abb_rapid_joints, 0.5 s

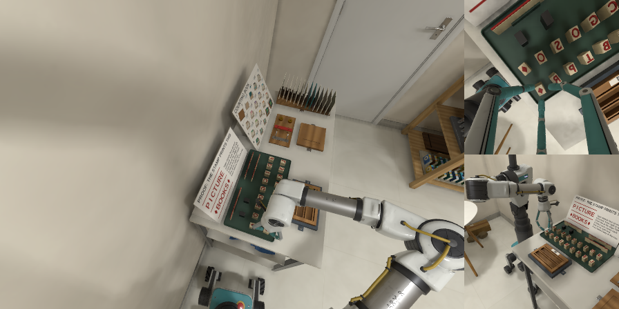R joints 127 41 -115 125 -80 73 -29, 409 -97 55, 6 -1 -100, 30 -95 3, 34, tips 0 -23 200, 20 11 200, -20 11 200. Torso joints 227. Camera 186 8 936, 53 11 -84, 20 -98 0
MoveAbsJ [126.9,40.6,-115.3,125.2,-80.3,73.4,-28.7], vmax, fine, tool0;
g_MoveTo 33.8;
Set_thumb [0.0,-23.4,199.6];
Set_index [20.2,11.5,199.8];
Set_middle [-20.2,11.5,199.8];
Set_torso [227.1];

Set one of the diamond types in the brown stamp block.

MoveAbsJ [126.6,40.7,-115.4,125.0,-80.4,73.4,-28.9], vmax, fine, tool0;
g_MoveTo 33.5;
Set_thumb [0.0,-22.8,199.8];
Set_index [20.2,11.3,199.8];
Set_middle [-20.2,11.4,199.8];
